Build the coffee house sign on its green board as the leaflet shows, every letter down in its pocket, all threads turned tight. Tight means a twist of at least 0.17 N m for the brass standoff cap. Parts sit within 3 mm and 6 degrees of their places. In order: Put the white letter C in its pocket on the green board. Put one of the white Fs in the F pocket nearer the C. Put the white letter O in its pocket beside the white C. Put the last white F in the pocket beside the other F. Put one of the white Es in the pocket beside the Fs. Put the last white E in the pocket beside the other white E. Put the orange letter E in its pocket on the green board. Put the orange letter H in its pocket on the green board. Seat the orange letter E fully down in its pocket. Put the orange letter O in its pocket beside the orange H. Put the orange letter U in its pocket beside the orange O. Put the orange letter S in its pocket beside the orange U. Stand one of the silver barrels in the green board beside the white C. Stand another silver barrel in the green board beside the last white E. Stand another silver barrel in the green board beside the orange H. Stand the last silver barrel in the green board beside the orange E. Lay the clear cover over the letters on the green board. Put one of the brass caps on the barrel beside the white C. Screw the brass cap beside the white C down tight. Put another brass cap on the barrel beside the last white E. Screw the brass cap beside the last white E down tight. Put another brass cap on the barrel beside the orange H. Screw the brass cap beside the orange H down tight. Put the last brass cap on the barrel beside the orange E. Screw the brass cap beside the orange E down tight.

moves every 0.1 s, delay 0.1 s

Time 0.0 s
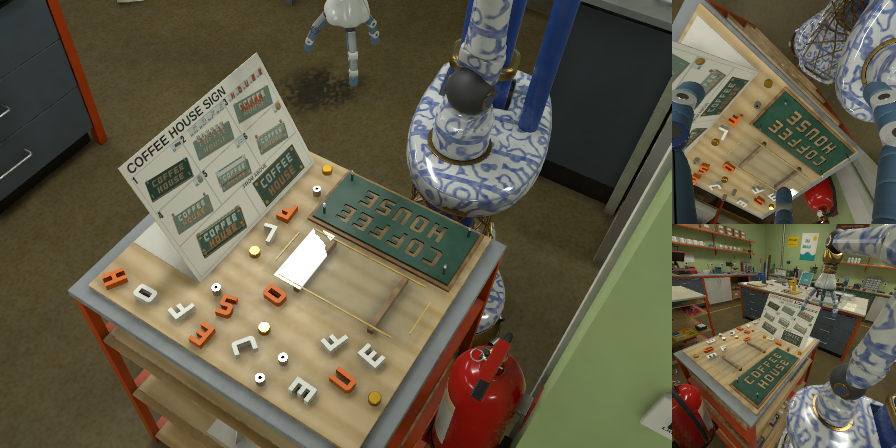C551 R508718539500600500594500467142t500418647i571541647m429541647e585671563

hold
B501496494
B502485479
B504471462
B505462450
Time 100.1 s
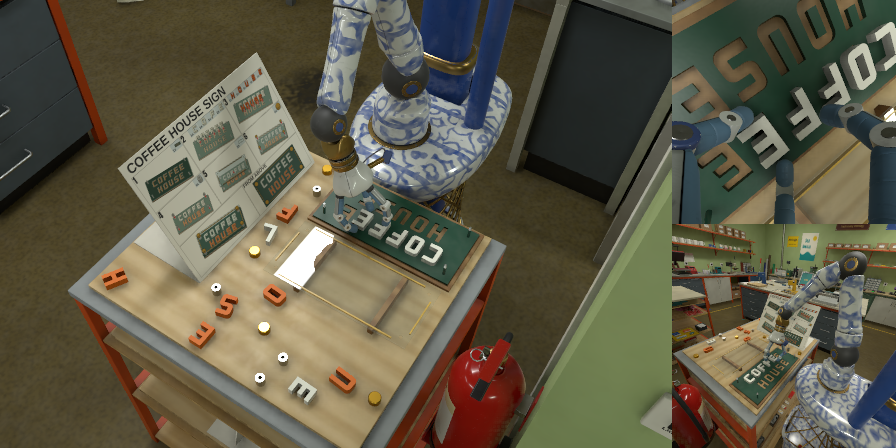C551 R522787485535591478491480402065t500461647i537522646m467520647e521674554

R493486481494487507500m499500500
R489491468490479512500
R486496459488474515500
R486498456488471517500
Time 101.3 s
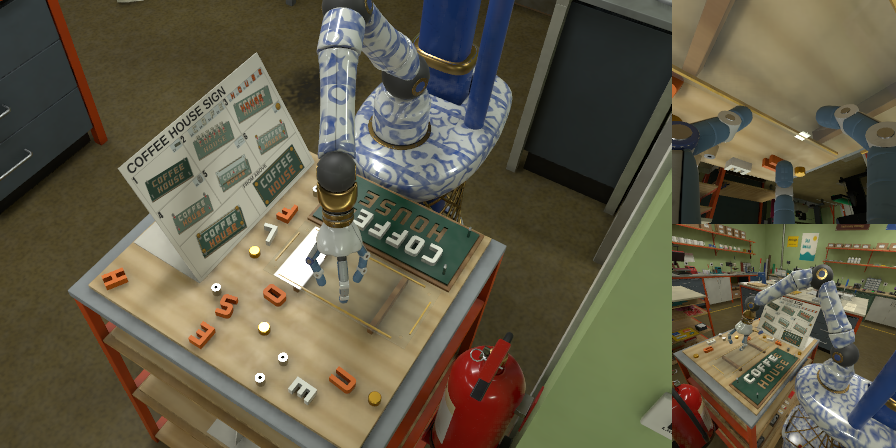C551 R505781435502594465594486470064t500460647i535520646m466520647e509686532

R485500454497470523500
R486500455498471523500
R485499454499472523500
R485499454500472524500
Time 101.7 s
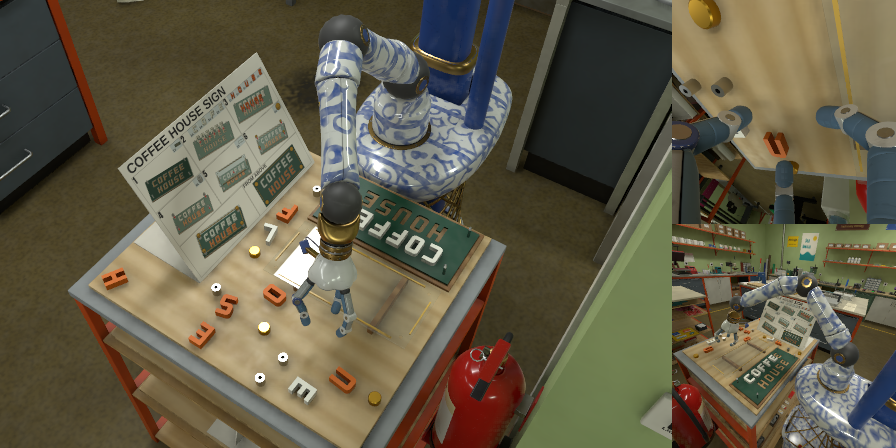C551 R498781415489591461597518514064t500460647i535520646m466520647e507696519

R485499454501471524500
R485499455502472524500
R486500458503475523500
R488502462503478521500
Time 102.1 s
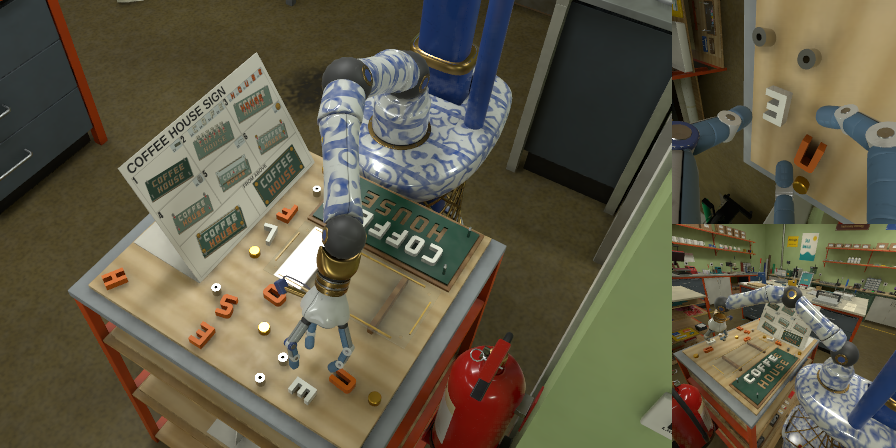C551 R491780396476587456571546552064t500460647i535520646m466520647e509709505

R491505472502484516500
R494507482501490511500
R497505491500495506500
hold
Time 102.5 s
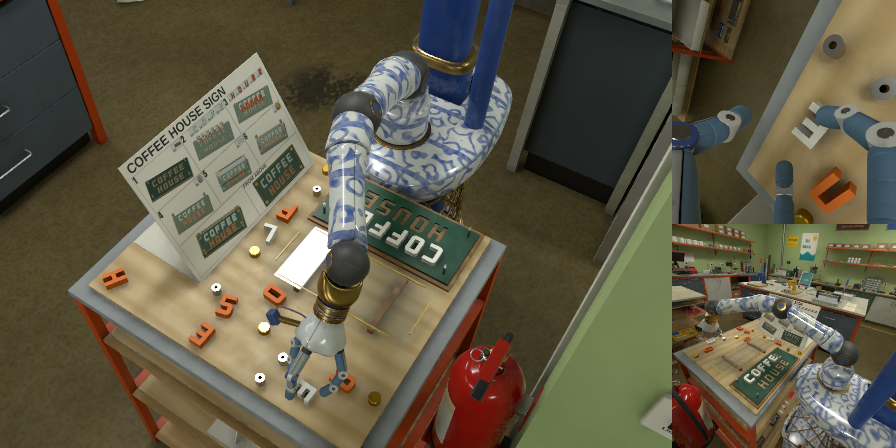C551 R488782385468583454548556568064t500460647i535520646m466520647e513722495

hold
R500500500
R499502500
R497509503
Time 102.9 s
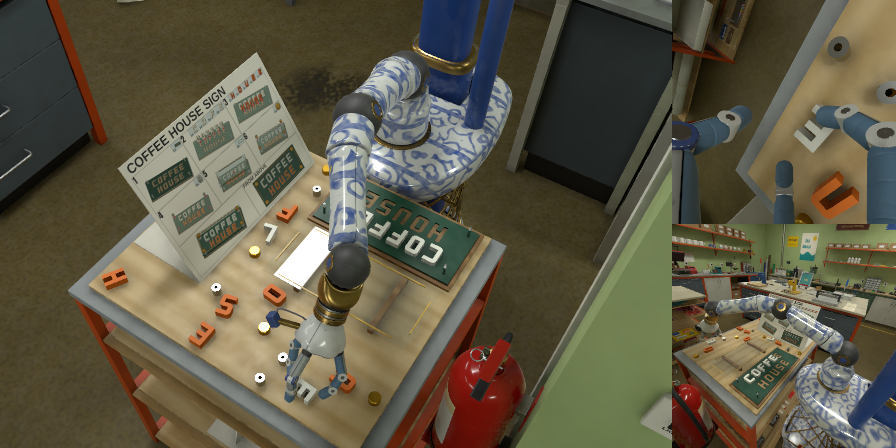C551 R488783385468582453547557567064t500460647i535520646m466520647e514722495

R495516506499501501500
R495517505
R498514502
R500508500
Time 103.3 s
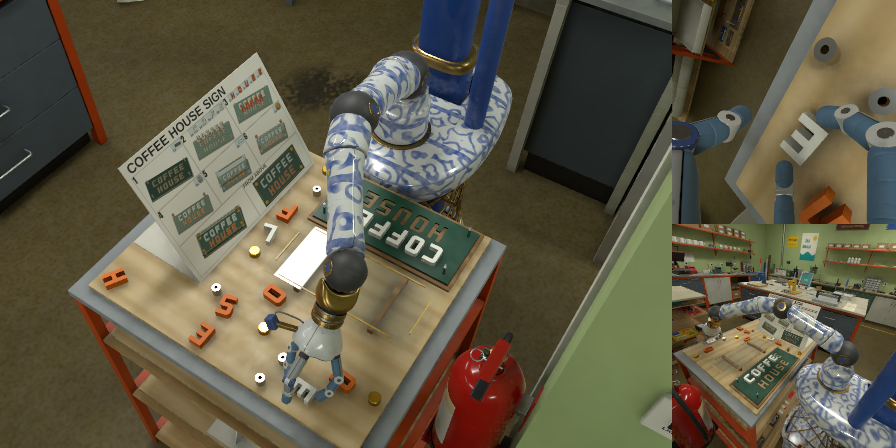C551 R486789386467582453547558566064t500460647i535520646m466520647e512722496

hold
hold
hold
Ri493496500m507496500
hold
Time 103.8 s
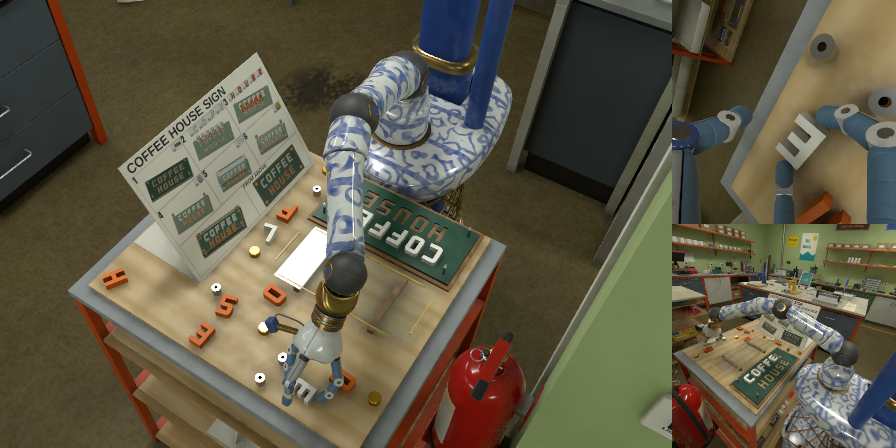C551 R486790386467582453547558567064t500460647i535520646m466520647e512722495

hold
Ri497498500m503498500
Ri495497500m504497499
Ri493497500m506497499
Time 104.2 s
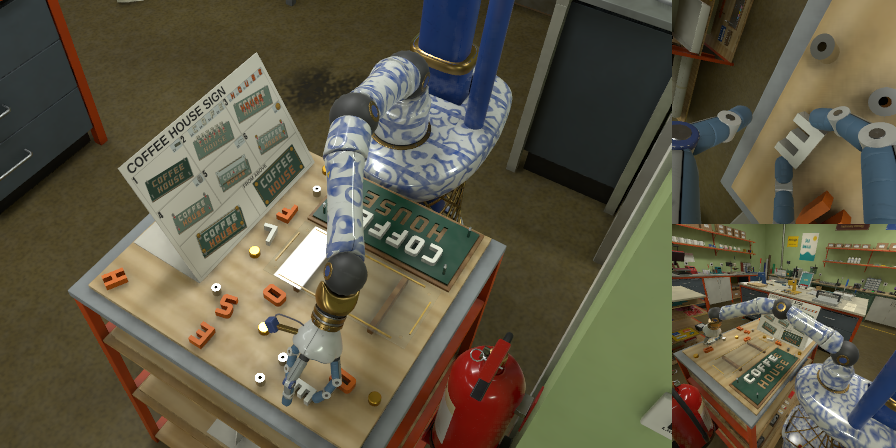C551 R486790386467582453547558566056t500460647i530517647m470517647e512722495

Ri491497499m507497498
Ri491498498m509498498
Ri490499497m510499498
Ri490500496m511500497
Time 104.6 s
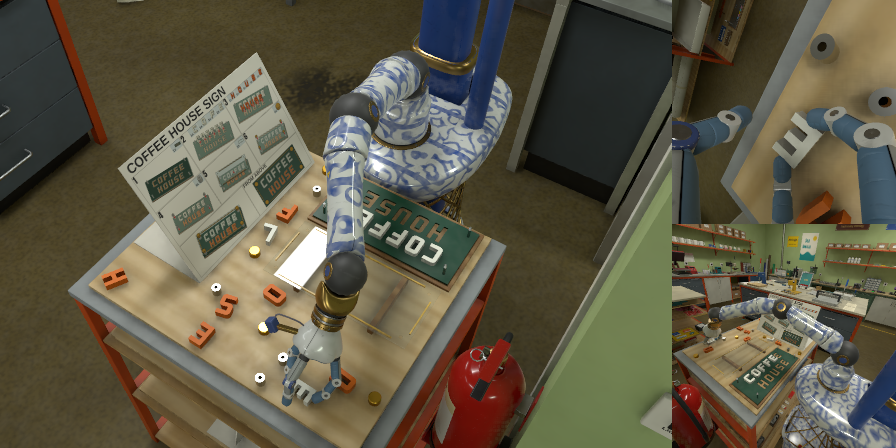C551 R486790386467582453547558566054t500460647i528515648m471515647e512722495

hold
hold
R500490501500501500500
R500481503500502500500
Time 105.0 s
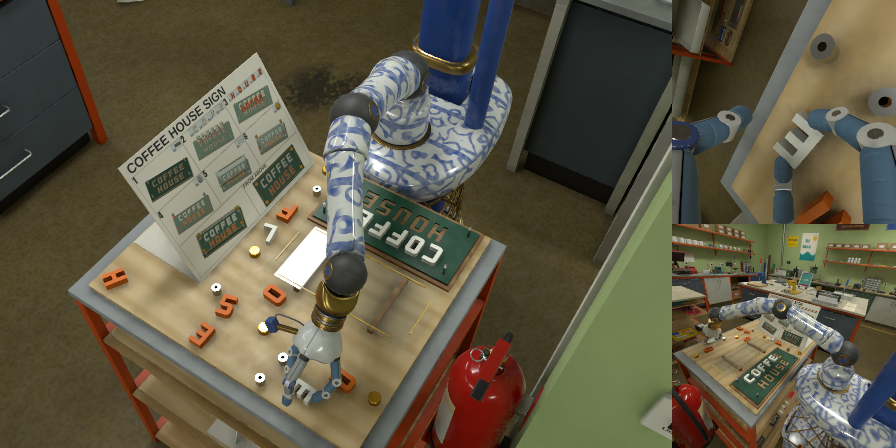C551 R486790386467582453547558566054t500460647i529516646m471516647e512722495

R503477516501506498500e498481510
R506478531503511495500
R509485545504517494500
R512494553504521493500
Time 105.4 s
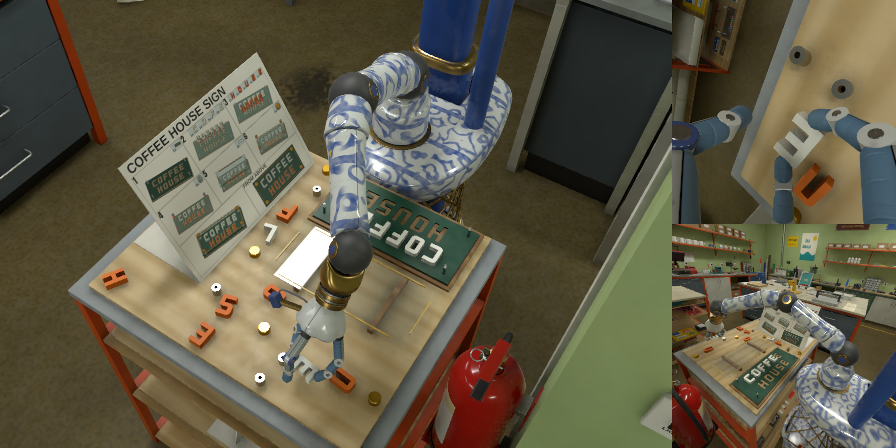C551 R488781395465584459558554561054t500460647i529516646m471516647e512714500

R513499557504523494500
R512500558505524495500
R512500558505525495500
R512500558505525496500
